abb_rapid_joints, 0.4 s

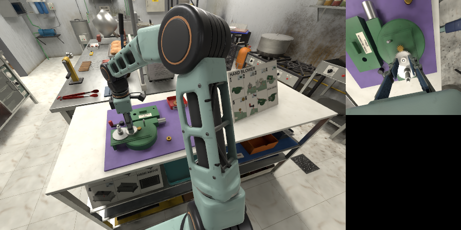R joints 6 27 32 96 -16 61 -58, 504 158 107, 1 0 -100, -100 1 -1, 34. Torso joints 305. Base. Camera 0 109 588, 71 -24 -66, -31 -95 0
MoveAbsJ [5.6,27.1,31.8,96.2,-16.1,60.9,-58.2], vmax, fine, tool0;
g_MoveTo 33.8;
Set_torso [304.6];
Set_base [0.0,0.0,0.0];

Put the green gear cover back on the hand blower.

MoveAbsJ [8.0,31.2,32.7,83.6,-17.4,69.8,-62.5], vmax, fine, tool0;
Set_base [-0.2,0.2,0.0];
